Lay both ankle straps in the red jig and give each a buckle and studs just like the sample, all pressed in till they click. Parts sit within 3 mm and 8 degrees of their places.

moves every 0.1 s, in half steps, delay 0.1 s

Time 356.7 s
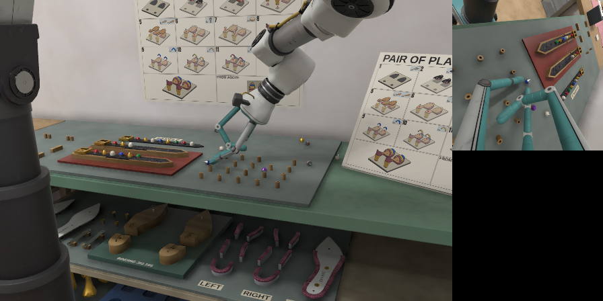C517 R488581499431571517488466593040t500483699i462478623m485509699e545485405

R479512506
R484508501
R491506500
hold
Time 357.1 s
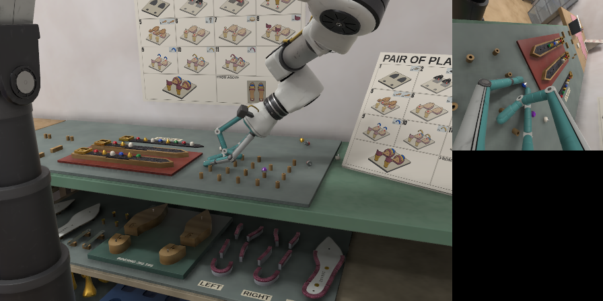C517 R485582500424561520493461592040t500483699i462478623m485509699e542491406

hold
Rt500499501
hold
Rt500499501
Rt500502501m502499501
hold
Rm502498501
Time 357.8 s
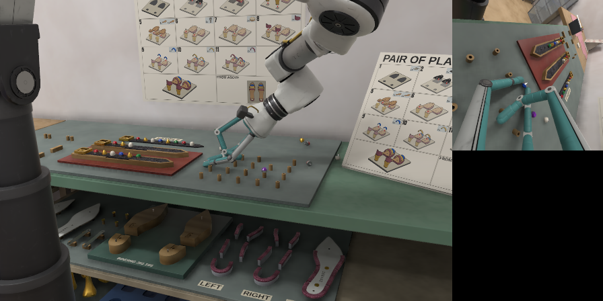C517 R485583500424562520493461592038t500484700i462478623m486509700e542491406

Rt500503500m503498499
Rt500503500m504497499
Rt500503500
Rt500504499m503498499
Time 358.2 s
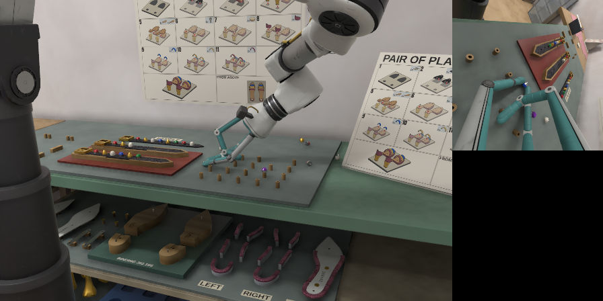C517 R485583500424562520493461592034t500487700i462478623m488507700e542491406

Rt500505498m503497499
Rt500505498m503496499
Rm503495499
Rt500504499m503494499
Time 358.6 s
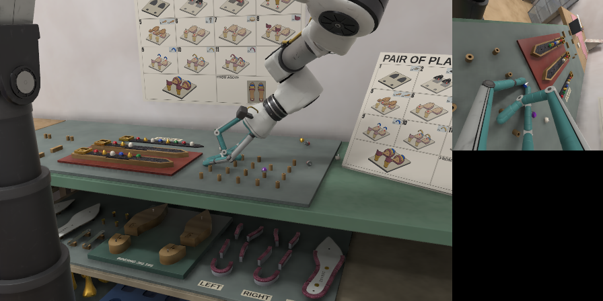C517 R485583500424562520493461592033t500489699i462478623m488508700e542491406

Rm503494498
hold
Rt500503499
R498496499
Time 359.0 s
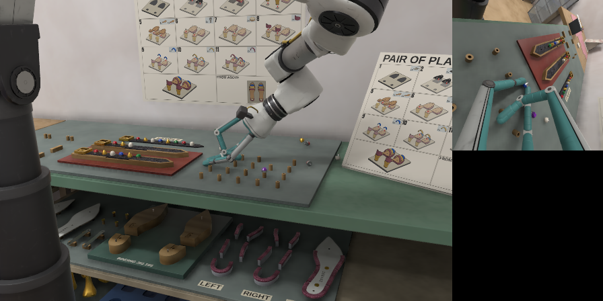C517 R485583500424562520493461592033t500489700i462478623m488507700e542491406

R496490498
R496480500
R490468502504498497500
R484456506512496493500
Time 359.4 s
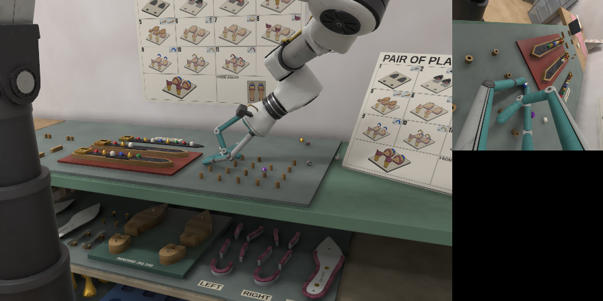C517 R485581500424562520493461592033t500489700i462478623m488507700e542491406

R465450512536482477500
R447450519562468459500
R426458524582454442500e513480469
R418466527590448433500e507492472
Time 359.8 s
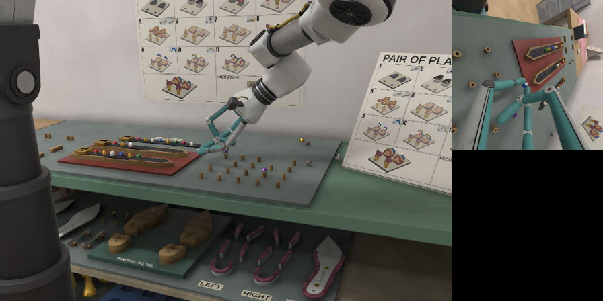C517 R480575503430567526477445580033t500489700i462478623m488507700e544488403

R411472528590446430500
R410476530585444430500e477546480
R407482531581442426500e457576484
R408486533578442418500
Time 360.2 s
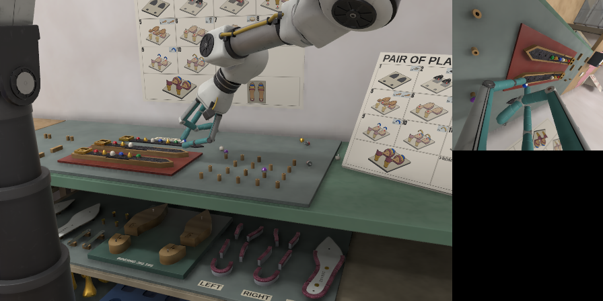C517 R468572508447574541434433535033t500489700i462478623m488507700e544489399

R407494535574442411500
R408498538572442406500
R407504537567442403500
R407508537562442399500
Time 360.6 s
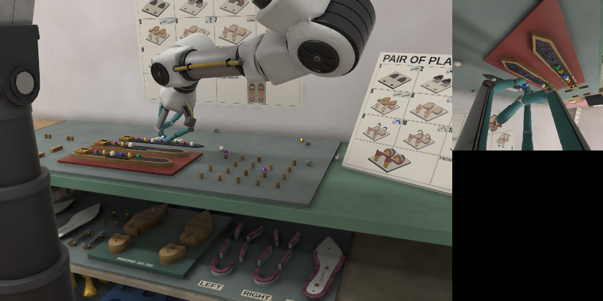C517 R455572514467575558406468486033t500489700i462478623m487507700e534504400

R409516536552446401500
R415524532545454408500
R433528528531468433500
R454532518519482460500
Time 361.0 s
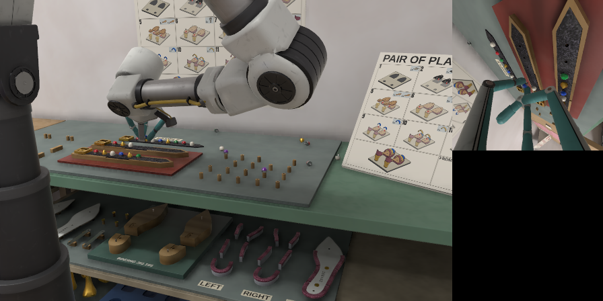C517 R442575521486568572413526458033t500489700i462478623m487507700e521517408

R475524510
hold
R496504500
hold
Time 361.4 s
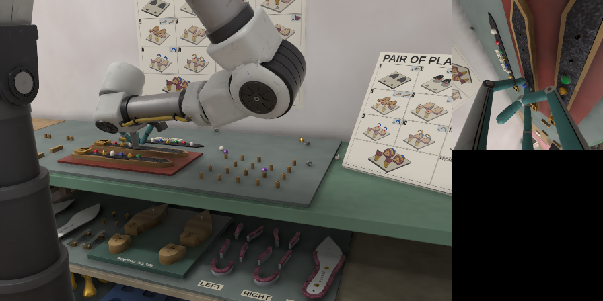C517 R438579523490565575419539455033t500489700i462478623m487507700e514521412

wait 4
R498500499
R499504497501498498500
hold
hold
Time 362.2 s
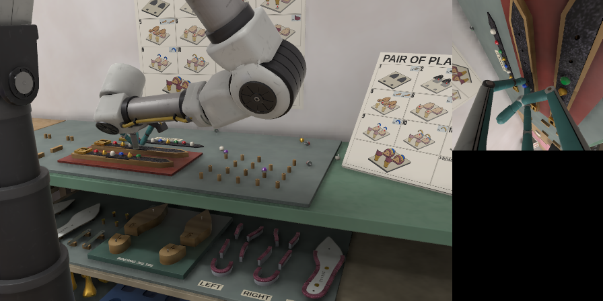C517 R438579523489565575420539455033t500489700i462478623m487507700e514521412

R498500499
R498502499
R497504501
R497504501
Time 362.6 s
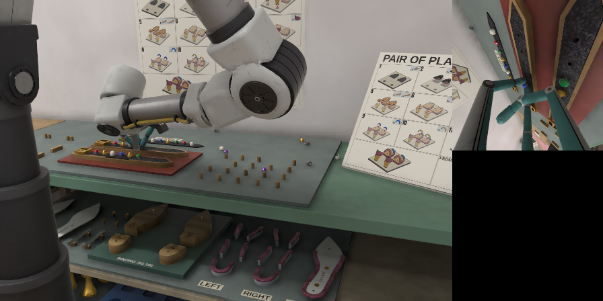C517 R438580523489565575420539455033t500489700i462478623m487507700e514521411

R498504499
hold
hold
hold
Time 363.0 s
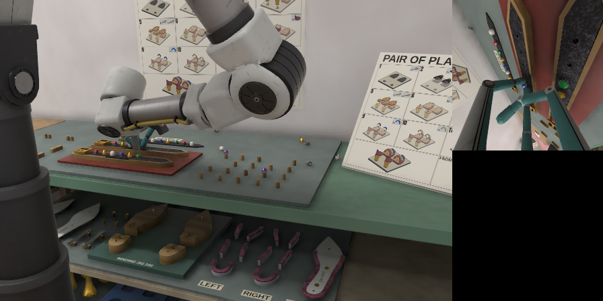C517 R438580523489565575420539455034t500488700i462478623m487506700e514521411

hold
hold
Rt500501500m506500499
Rt500502500
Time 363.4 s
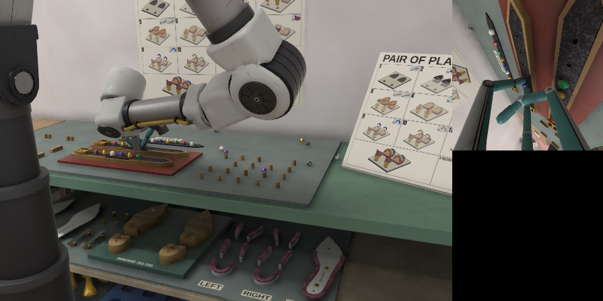C517 R438580523489565575420539455034t500488700i462478623m487506700e514521411

Rm507500499
Rt500504499m507500498
hold
Rt500505498
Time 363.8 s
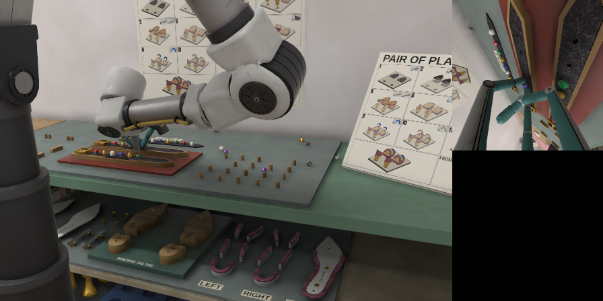C517 R438580523489565575420539455034t500488700i462478623m488507700e514521411

hold
Rt500498499m501502499
R496500498500500500500t500498499m499503499
Rt500498500m498503500
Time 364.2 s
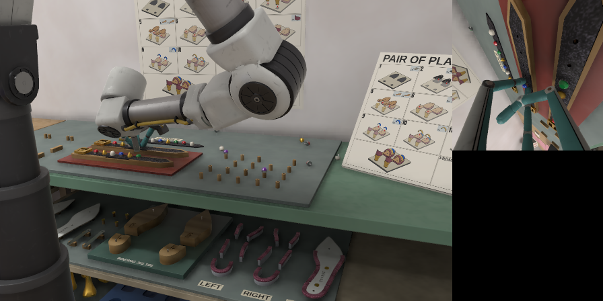C517 R438580523489565575420539455035t500488699i462478623m487508700e514521411

Rt500496501m498503501
Rt500495501m499502501
Rm500500501
Rm502499501
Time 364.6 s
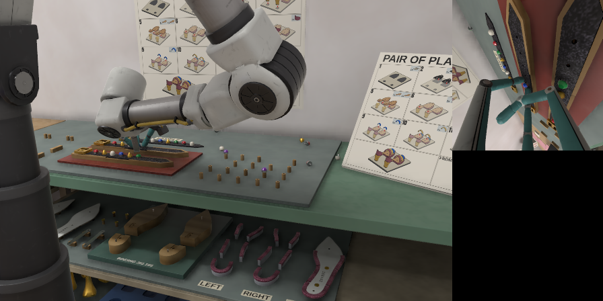C517 R438581523489565575420539455040t500483700i462478623m485510700e514521411

Rt500499500m502498500
Rm502498500
Rm503498499
hold
Rm501500499
Rm500502499
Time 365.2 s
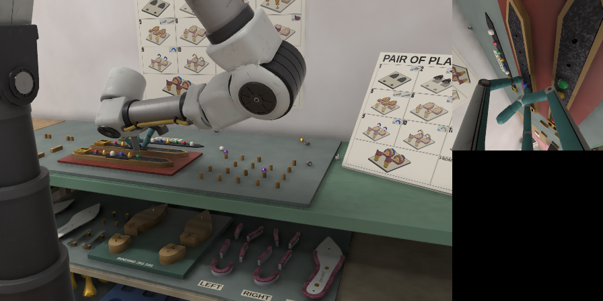C517 R438580523489565575420539455039t500482700i462478623m486507700e514521411

Rm499504499
R498496499m499503500
R498486499m499502501
R501474498m500499501
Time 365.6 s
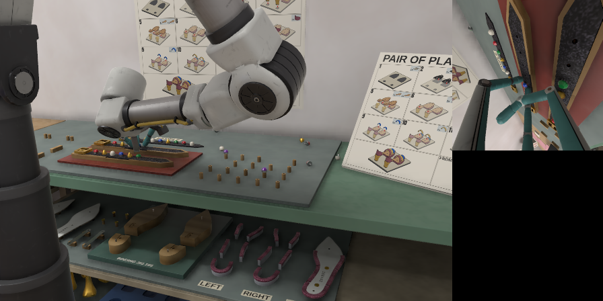C517 R438580523489565575420539455040t500482700i462478623m486510699e514521411

R513470495496500498500m500499500
R533474492488500497500
R573478482478498494500
R608482475470498494500t500501500m499500500
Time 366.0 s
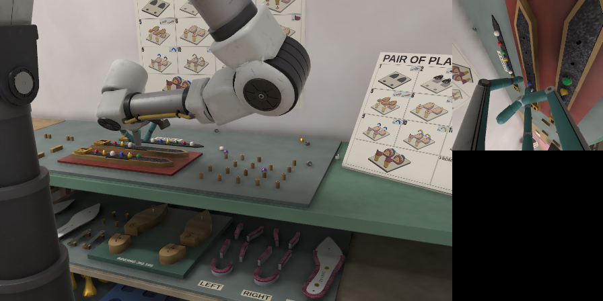C517 R440577522489566574420539454040t500482700i462478623m486509700e517519412

R639484465466496492500
R652486461463496493500
R658488459463496493500
R660488460463496493500
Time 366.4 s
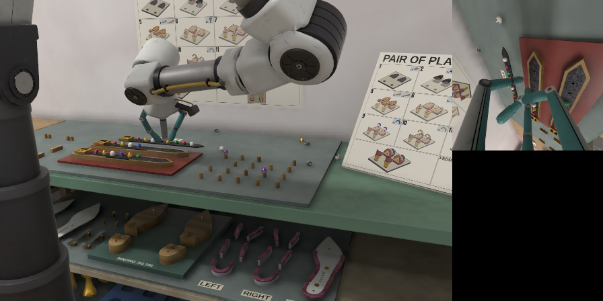C517 R460576517491578562422533446040t500483700i462478623m485509700e531506410

R660490460463496493500
R660492460463496493500
R660494460463498493500
R660494460465498494500
